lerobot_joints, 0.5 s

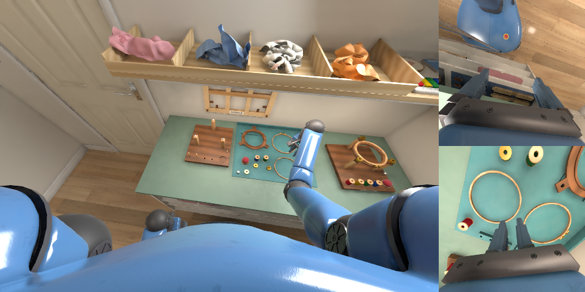R joints 26 25 80 0 -105 35, 536 -434 930, 0 1 -100, 87 49 1, 22. L joints -2 -46 136 0 -90 2, 161 212 877, 0 0 -100, 0 100 0, 94. Torso joints 752. Base. Camera 100 0 1665, 55 0 -84, 0 -100 0
{"right_j1.pos": 25.8, "right_j2.pos": 25.4, "right_j3.pos": 80.0, "right_j4.pos": 0.5, "right_j5.pos": -105.4, "right_j6.pos": 35.0, "right_grip.pos": 23, "left_j1.pos": -2.5, "left_j2.pos": -46.3, "left_j3.pos": 136.0, "left_j4.pos": 0.0, "left_j5.pos": -89.7, "left_j6.pos": 2.4, "left_grip.pos": 100, "t1.pos": 752.1, "forward.pos": 0.0, "left.pos": 0.0, "turn_left.pos": 0.0}

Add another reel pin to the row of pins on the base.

{"right_j1.pos": 35.9, "right_j2.pos": 35.2, "right_j3.pos": 63.1, "right_j4.pos": -0.2, "right_j5.pos": -98.0, "right_j6.pos": 43.3, "right_grip.pos": 23, "left_j1.pos": -2.3, "left_j2.pos": -46.3, "left_j3.pos": 136.0, "left_j4.pos": 0.0, "left_j5.pos": -89.7, "left_j6.pos": 2.3, "left_grip.pos": 100, "t1.pos": 752.1, "forward.pos": -0.2, "left.pos": 0.1, "turn_left.pos": 0.0}
